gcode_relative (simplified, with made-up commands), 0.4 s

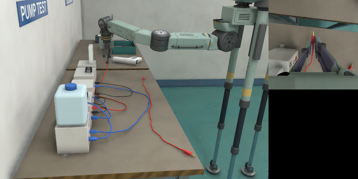R 886 -157 85, 3 -24 -97, -97 -23 3, 11. Base. Camera 667 1424 512, 2 -93 -36, -100 -3 2

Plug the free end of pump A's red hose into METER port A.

G91 G1 X-9.1 Y26.0 Z5.4 A-1.2 B3.4 C15.7 S0.0
